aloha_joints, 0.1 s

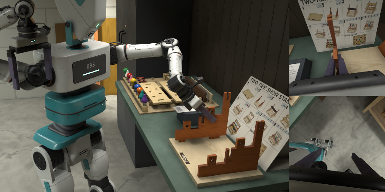R joints 27 119 29 122 150 -115 47, 180 -320 371, 0 0 -100, 0 -100 0, 128. L joints 102 29 -113 89 59 -90 113, 618 291 123, 44 55 -71, 78 -63 0, 12. Torso joints 391. Base. Camera 1194 -1008 786, -55 75 -37, 80 60 2
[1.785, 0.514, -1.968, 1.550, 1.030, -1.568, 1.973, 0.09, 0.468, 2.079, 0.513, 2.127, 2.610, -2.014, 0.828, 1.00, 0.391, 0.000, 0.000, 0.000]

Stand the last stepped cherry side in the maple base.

[1.778, 0.512, -1.969, 1.550, 1.025, -1.565, 1.978, 0.00, 0.470, 2.078, 0.513, 2.127, 2.610, -2.015, 0.828, 1.00, 0.391, 0.000, 0.000, 0.000]
